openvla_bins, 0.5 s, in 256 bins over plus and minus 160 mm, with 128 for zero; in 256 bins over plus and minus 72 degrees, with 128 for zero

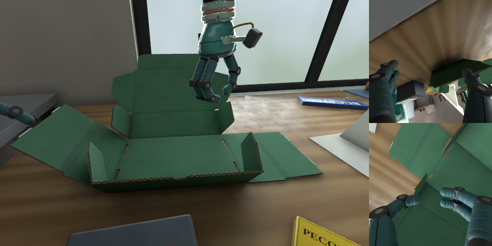R 78 -56 378, 11 88 46, -73 39 -57, 34, tips 0 -26 129, 12 25 131, -12 25 131. L -298 42 249, 56 66 50, 24 -71 66, 126, tips 0 73 145, 12 -72 147, -12 -72 147. Base. Head -7 29. Camera 247, 0 -87 -49

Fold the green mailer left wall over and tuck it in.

149 145 144 109 175 155 69 128 128 128 128 128 128 128 128 128 126 146 123 104 103 110 255 128 128 128 128 128 128 128 128 128 128 128 128 128 128
